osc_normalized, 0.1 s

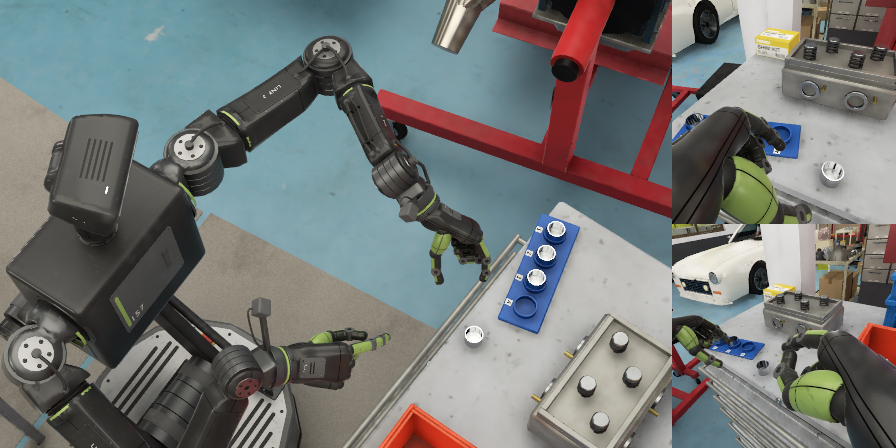R 452 90 1106, -7 71 -70, 96 24 15, 0, tips 33 78 95, 29 109 121, 6 40 64, -10 38 59, -22 38 54. L 536 321 1025, 36 -47 -81, -83 -56 -4, 40, tips 15 -9 125, 15 -85 125, 6 -44 75, -10 -40 66, -22 -39 60. Camera 884 -449 2719, -31 38 -87, 84 55 -5

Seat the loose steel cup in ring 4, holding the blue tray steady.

[0.000, 0.000, 0.000, 0.000, 0.000, 0.000, 1.00, 0.000, 0.000, 0.000, 0.000, 0.000, 0.000, 0.000, 0.000, 0.000, 0.000, 0.000, 0.000, 0.000, 0.000, 0.000, 0.068, -0.074, -0.063, -0.018, 0.030, -0.056, 0.15, 0.000, 0.000, 0.000, 0.000, 0.000, 0.000, 0.000, 0.000, 0.000, 0.000, 0.000, 0.000, 0.000, 0.000, 0.000]
